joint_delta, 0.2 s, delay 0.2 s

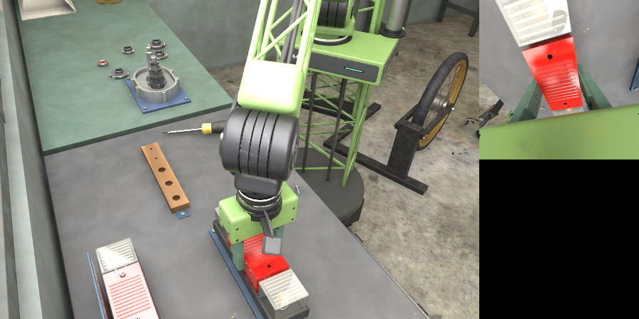R joints -12 52 75 0 53 -42, 1008 201 989, 0 0 -100, 81 -59 0, 57. Torso joints 706. Base. Camera 1406 380 1566, -68 -36 -64, -47 88 0

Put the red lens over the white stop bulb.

R501501499505502496515 B500500500
